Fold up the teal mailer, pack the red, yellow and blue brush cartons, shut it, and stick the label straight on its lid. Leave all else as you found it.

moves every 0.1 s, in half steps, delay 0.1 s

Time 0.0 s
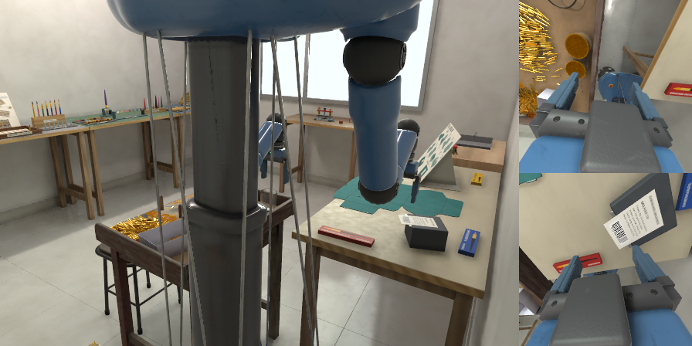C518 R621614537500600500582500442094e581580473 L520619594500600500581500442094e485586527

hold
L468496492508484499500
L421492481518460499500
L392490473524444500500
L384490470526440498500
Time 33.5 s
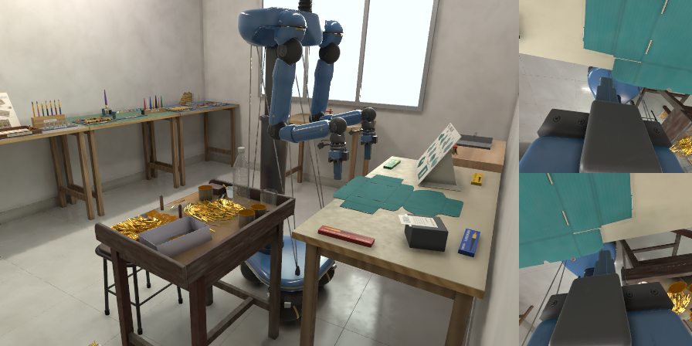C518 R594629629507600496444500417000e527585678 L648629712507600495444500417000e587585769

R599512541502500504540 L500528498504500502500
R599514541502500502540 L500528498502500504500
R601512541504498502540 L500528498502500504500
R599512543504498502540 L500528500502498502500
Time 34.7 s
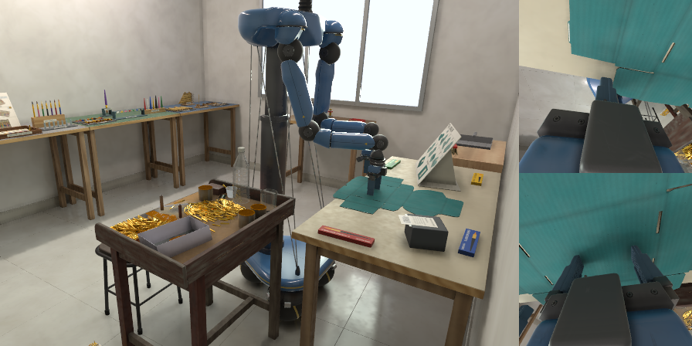C518 R639651648500600500445500417090e561582666 L648647711500600500445500417000e591585766

R498516500
hold
hold
hold
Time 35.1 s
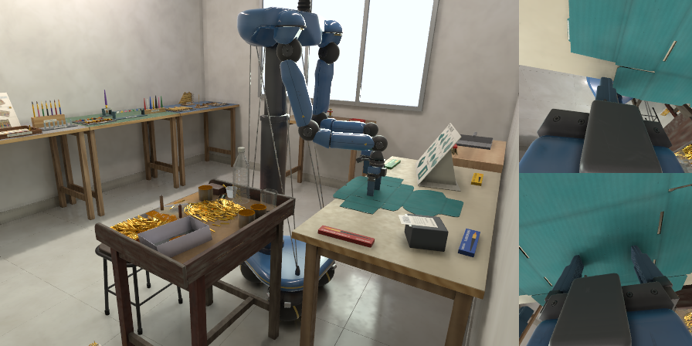C518 R639651648500600500445500417090e562582666 L648647711500600500445500417000e591585766

hold
hold
R498518500 L504508498
R498520500 L506518496
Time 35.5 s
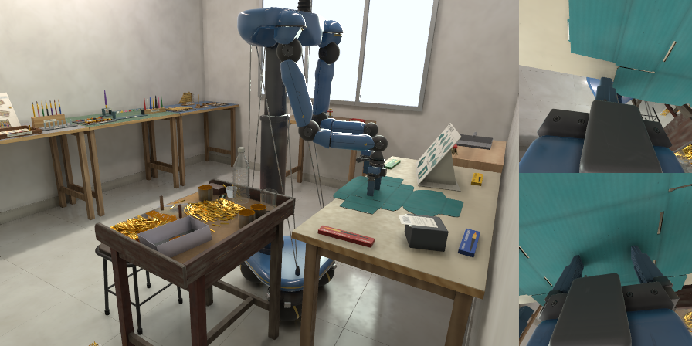C518 R639651648500600500445500417090e562582665 L648648711500600500445500417000e591585766

L504522494
L501522492
L495514488
L491506483
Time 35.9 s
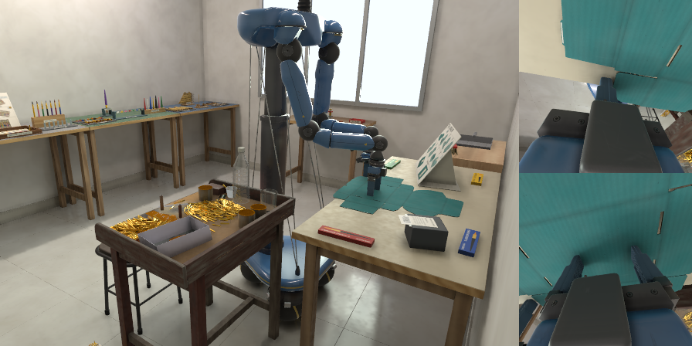C518 R639651648500600500445500417090e562582665 L648651710500600500445500417000e592585766

L495500488
L499494490
L499482490
L497472488
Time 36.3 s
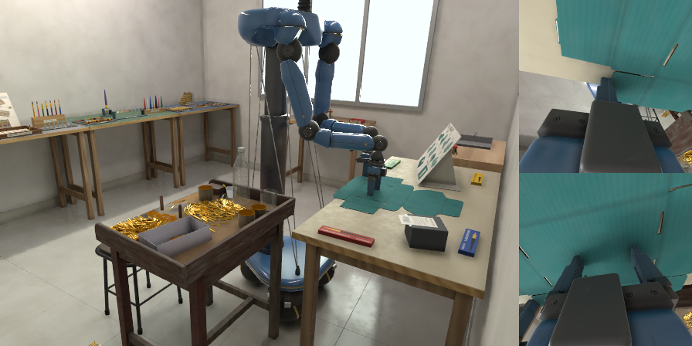C518 R639651648500600500445500417090e562582665 L647650709500600501445501417000e592585766

L493464483
L491460479
L488460471
L486466471496500504500
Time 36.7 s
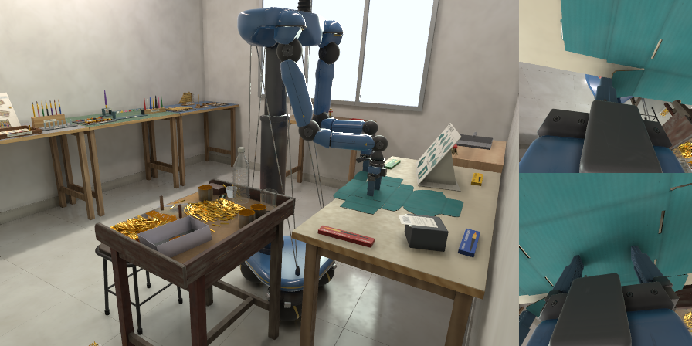C518 R639651648500600500445500417090e562582665 L645641706500600501445501417000e592585765

L500486494479500515500
L519510519462500525500
L524530530454500529500
L520544525454500529500
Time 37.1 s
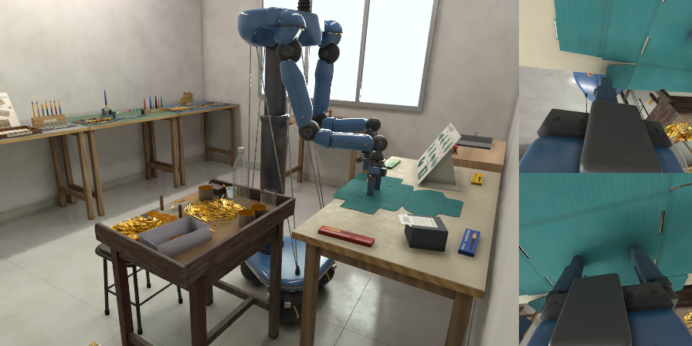C518 R639651648501600500445500417090e562582665 L647642709485596478447473420000e589585765

L511544509458498527500
L501534492466498522500
L487510479481500513500
L482484469
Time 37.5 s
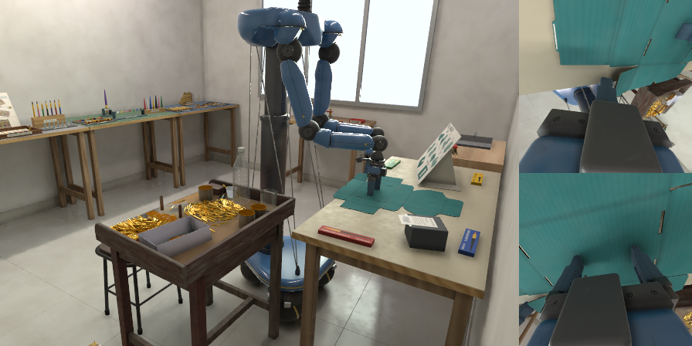C518 R639651648500600500445500417090e562582665 L647649708470584455454446430000e591585763

L480466465502500498500
L478458464504500496500
L477460460513500493500
L473470454521500489500
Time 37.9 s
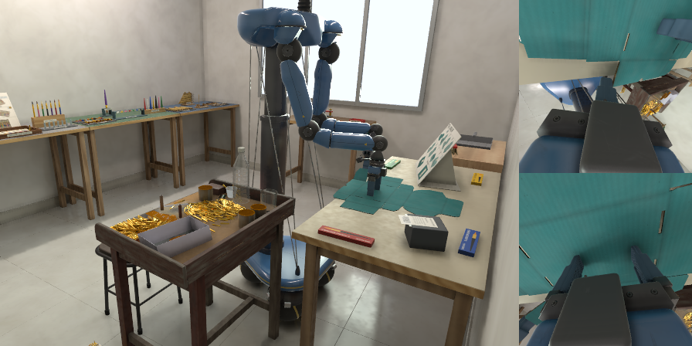C518 R639651648501600500445500417090e562582665 L641640701473587459452451427000e589585765

L469482448525500484500
L470494446527500482500
L471510450529500482500
L475526454529500482500
